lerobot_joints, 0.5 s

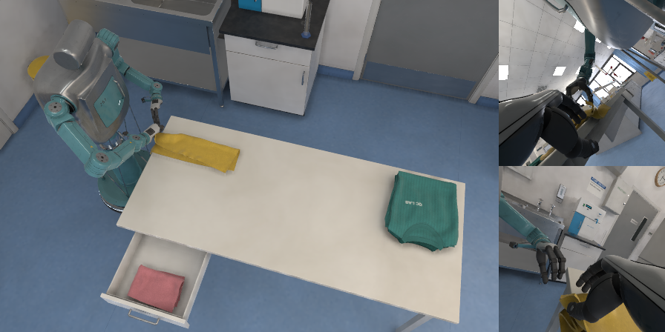R joints 81 34 -123 112 -17 -9 105, 327 13 868, -17 40 -90, 46 84 29, 32, tips 16 24 124, 21 70 126, 4 70 126. L joints -23 19 -5 98 120 -56 -116, 281 112 814, 37 -70 -61, -29 54 -79, 44, tips 15 -17 125, 21 -77 126, 4 -77 125. Torso joints 348. Base. Camera 1253 -1086 2678, -18 49 -85, 96 29 -3
{"right_j1.pos": 80.7, "right_j2.pos": 34.1, "right_j3.pos": -123.2, "right_j4.pos": 112.5, "right_j5.pos": -17.4, "right_j6.pos": -9.3, "right_j7.pos": 105.1, "right_grip.pos": 33, "right_thumb_x.pos": 15.6, "right_thumb_y.pos": 23.7, "right_thumb_z.pos": 124.2, "right_index_x.pos": 21.1, "right_index_y.pos": 70.5, "right_index_z.pos": 125.5, "right_middle_x.pos": 3.8, "right_middle_y.pos": 70.0, "right_middle_z.pos": 125.6, "left_j1.pos": -22.6, "left_j2.pos": 19.4, "left_j3.pos": -5.1, "left_j4.pos": 97.8, "left_j5.pos": 120.0, "left_j6.pos": -56.5, "left_j7.pos": -116.3, "left_grip.pos": 46, "left_thumb_x.pos": 15.4, "left_thumb_y.pos": -17.1, "left_thumb_z.pos": 124.8, "left_index_x.pos": 21.0, "left_index_y.pos": -76.5, "left_index_z.pos": 125.5, "left_middle_x.pos": 4.1, "left_middle_y.pos": -76.7, "left_middle_z.pos": 125.2, "t1.pos": 348.2, "forward.pos": 0.0, "left.pos": 0.0, "turn_left.pos": 0.0}

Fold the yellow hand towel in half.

{"right_j1.pos": 88.6, "right_j2.pos": 28.0, "right_j3.pos": -130.0, "right_j4.pos": 111.2, "right_j5.pos": -9.9, "right_j6.pos": -8.8, "right_j7.pos": 108.0, "right_grip.pos": 33, "right_thumb_x.pos": 15.5, "right_thumb_y.pos": 23.8, "right_thumb_z.pos": 124.3, "right_index_x.pos": 21.1, "right_index_y.pos": 70.5, "right_index_z.pos": 124.8, "right_middle_x.pos": 3.8, "right_middle_y.pos": 70.0, "right_middle_z.pos": 125.6, "left_j1.pos": -22.9, "left_j2.pos": 19.6, "left_j3.pos": -4.7, "left_j4.pos": 97.8, "left_j5.pos": 120.3, "left_j6.pos": -56.9, "left_j7.pos": -116.4, "left_grip.pos": 47, "left_thumb_x.pos": 15.5, "left_thumb_y.pos": -16.9, "left_thumb_z.pos": 124.8, "left_index_x.pos": 21.0, "left_index_y.pos": -76.6, "left_index_z.pos": 125.5, "left_middle_x.pos": 4.1, "left_middle_y.pos": -76.5, "left_middle_z.pos": 125.2, "t1.pos": 348.2, "forward.pos": 0.1, "left.pos": 0.1, "turn_left.pos": 0.0}
